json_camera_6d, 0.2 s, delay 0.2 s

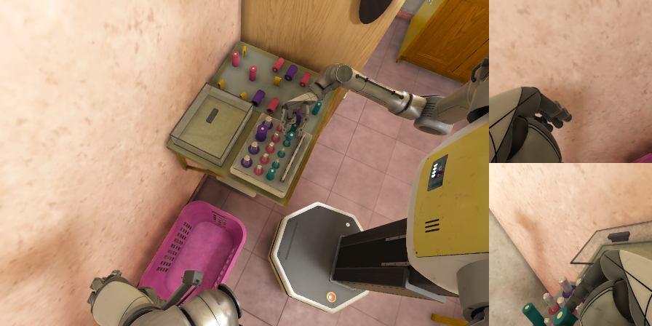R 159 -102 907, -13 98 14, -99 -14 5, 9, tips 15 32 134, 17 65 135, 7 48 68, -11 47 60. L -198 246 509, -3 37 93, 94 34 -11, 104, tips 9 10 133, 25 -112 135, 6 -113 135, -11 -113 131. Base. Camera 950, 3 -37 -93
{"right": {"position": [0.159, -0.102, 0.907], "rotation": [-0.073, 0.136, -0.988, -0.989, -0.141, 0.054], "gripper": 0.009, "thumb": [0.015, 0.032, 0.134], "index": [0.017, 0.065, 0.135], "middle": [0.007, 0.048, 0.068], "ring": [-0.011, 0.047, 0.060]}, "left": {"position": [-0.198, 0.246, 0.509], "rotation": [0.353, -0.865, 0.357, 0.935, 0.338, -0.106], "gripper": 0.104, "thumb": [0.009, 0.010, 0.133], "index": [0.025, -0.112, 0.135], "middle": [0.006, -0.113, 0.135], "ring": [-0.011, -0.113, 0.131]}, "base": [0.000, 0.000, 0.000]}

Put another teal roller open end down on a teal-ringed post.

{"right": {"position": [0.160, -0.113, 0.915], "rotation": [-0.073, 0.138, -0.988, -0.988, -0.142, 0.053], "gripper": 0.000, "thumb": [0.016, 0.044, 0.131], "index": [0.019, 0.054, 0.132], "middle": [0.007, 0.048, 0.068], "ring": [-0.012, 0.046, 0.060]}, "left": {"position": [-0.198, 0.246, 0.509], "rotation": [0.353, -0.865, 0.358, 0.935, 0.339, -0.105], "gripper": 0.104, "thumb": [0.009, 0.010, 0.133], "index": [0.025, -0.112, 0.135], "middle": [0.006, -0.113, 0.135], "ring": [-0.011, -0.113, 0.131]}, "base": [0.000, 0.000, 0.000]}
